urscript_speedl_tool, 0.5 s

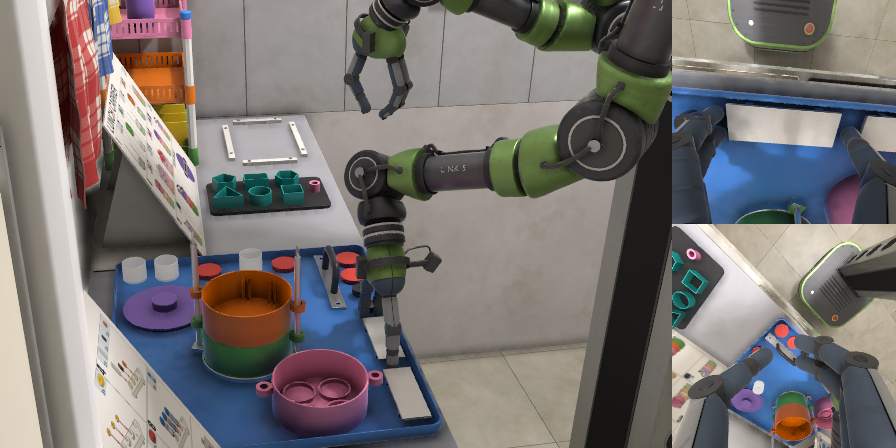R 77 487 1404, 0 100 0, 87 -1 -49, 21, tips 0 -20 145, 12 19 146, -12 19 146. L 82 740 1105, 0 100 0, 18 0 -98, 118, tips 0 68 146, 12 -68 147, -12 -67 147. Base. Camera 761, 1 45 89, 100 -2 0

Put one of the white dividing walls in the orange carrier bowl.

speedl(in_tool([0.000, 0.000, 0.000, 0.00, 0.00, 0.00]), a=5) # right
rq_move(211) # right
set_thumb([0.000, 0.000, 0.000]) # right
set_index([0.000, 0.000, 0.000]) # right
set_middle([0.000, 0.000, 0.000]) # right
speedl(in_tool([0.004, 0.001, 0.000, 0.00, 0.00, 0.00]), a=5) # left
rq_move(15) # left
set_thumb([0.000, 0.000, 0.000]) # left
set_index([0.000, 0.000, 0.000]) # left
set_middle([0.000, 0.000, 0.000]) # left
set_base([0.000, 0.000, 0.000])
